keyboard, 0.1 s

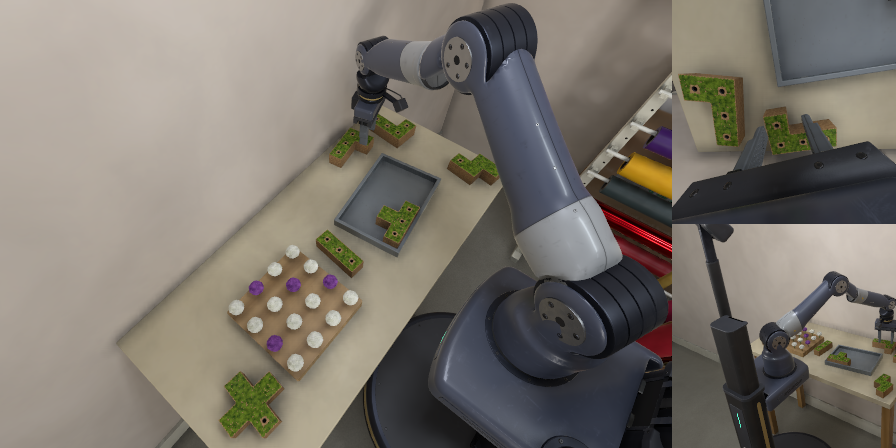R 81 691 706, 0 100 0, -39 0 -92, 51. Base. Camera 770, -1 86 52, 100 1 0

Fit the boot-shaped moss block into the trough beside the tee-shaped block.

> a1 f4 w5 e2
